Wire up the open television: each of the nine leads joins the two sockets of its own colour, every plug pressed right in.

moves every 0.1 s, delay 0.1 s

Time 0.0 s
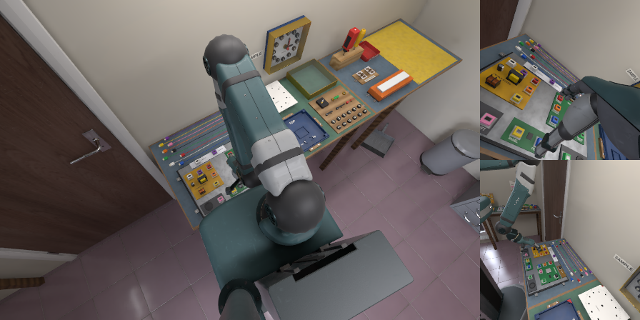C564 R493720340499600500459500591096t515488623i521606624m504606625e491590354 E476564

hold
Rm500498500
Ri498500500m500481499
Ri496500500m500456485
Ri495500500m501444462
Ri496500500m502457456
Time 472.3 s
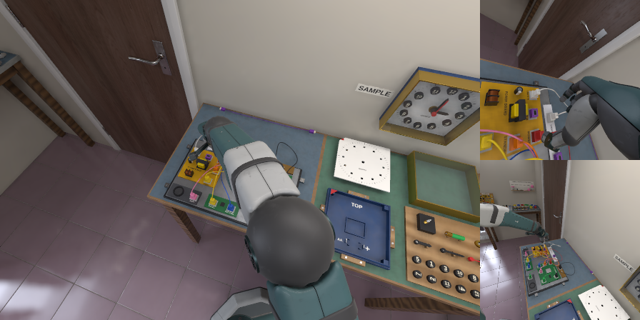C558 R473663365508600505454499589046t514505622i515589623m506544574e513569265 E577558

R501500500 B463501432
B461501427
B460502424
R501500500 B461502423
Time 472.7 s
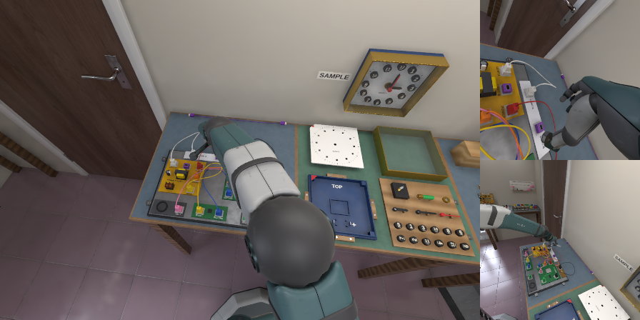C558 R474663365508600505454499589046t514505622i515589623m506544574e513569265 E577558

B462502424
B463502427
B465501430
B468501436
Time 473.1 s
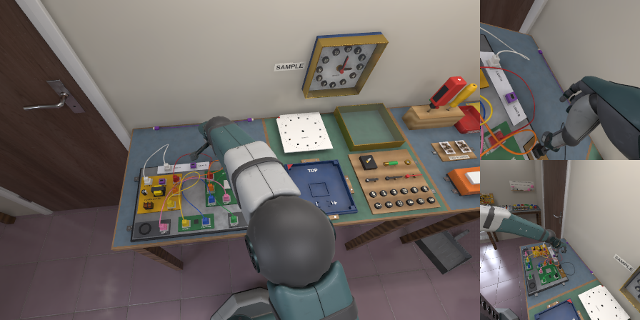C558 R474663365508600505455499589046t514505622i515589623m506544574e513569265 E577558

R500500500 B472501442
B476501449
B480500459
R499500500 B485500469
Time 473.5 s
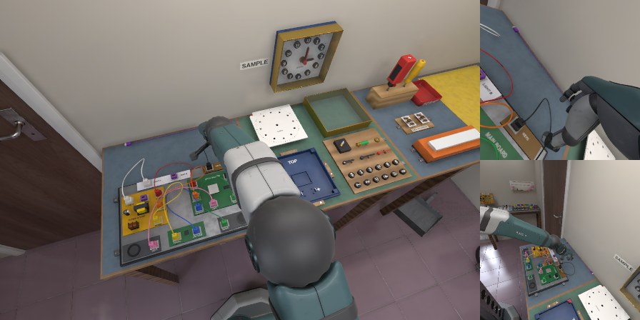C558 R474663365508600505454499589046t514505622i515589623m506544574e513569265 E577558

B490500478
hold
R500500499 B496500495
B489500496
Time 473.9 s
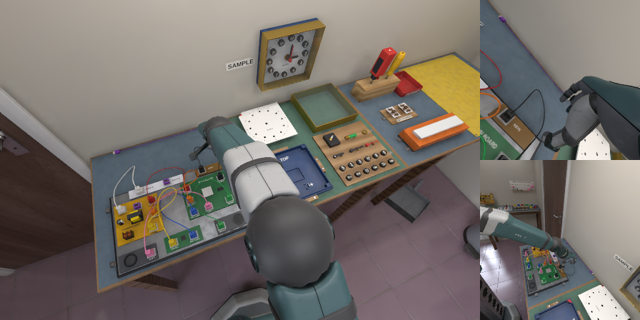C558 R474663365508600505454499589046t514505622i515589623m506544574e513569265 E577558

B478500495
B468500496
B460500496
R500499500 B452500495
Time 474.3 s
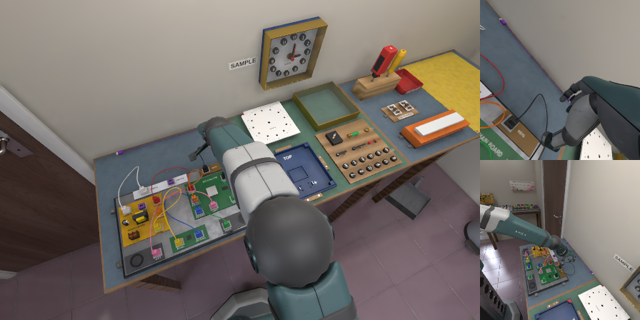C558 R473663365508600505454499589046t514505622i515589623m506544574e512569265 E577558

B445500494
B439500492
B434500491
B431500490
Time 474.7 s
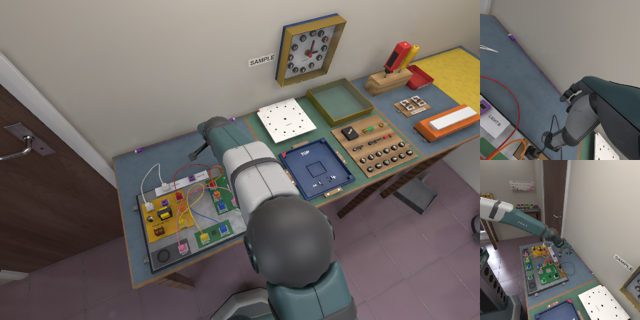C558 R473663365508600505454499589046t514505622i515589623m506544574e512569265 E577558

B430500489
B430500489
B431500489
B434500490
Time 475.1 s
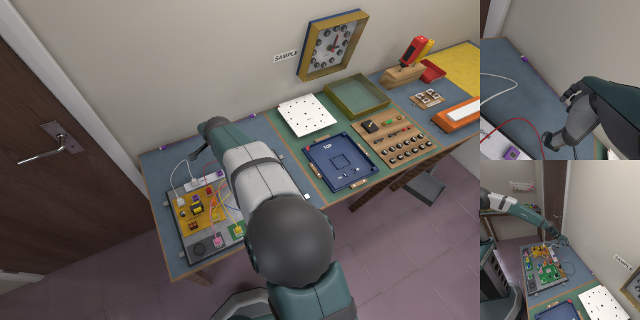C558 R473663365508600505454499589046t514505622i515589623m506544574e513569265 E577558

B438500490
B444500491
B451500492
B459500494
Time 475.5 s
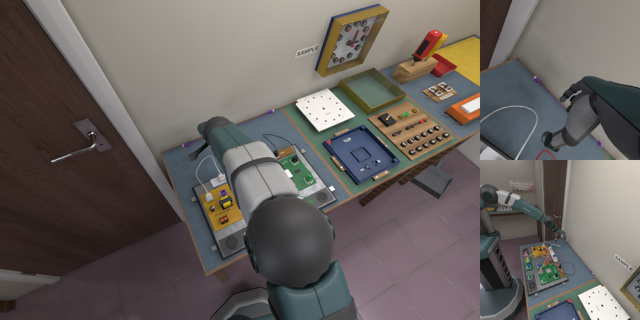C558 R473663365508600505454499589046t514505622i515589623m506544574e513569265 E577558

B467500495
B476500496
B487500497
hold
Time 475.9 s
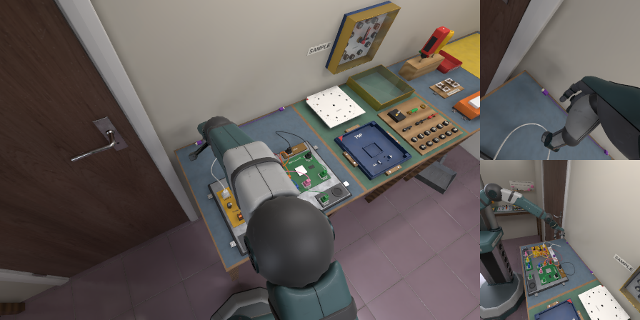C558 R474663365508600505454499589046t514505622i515589623m506544574e513569265 E577558

hold
hold
hold
hold
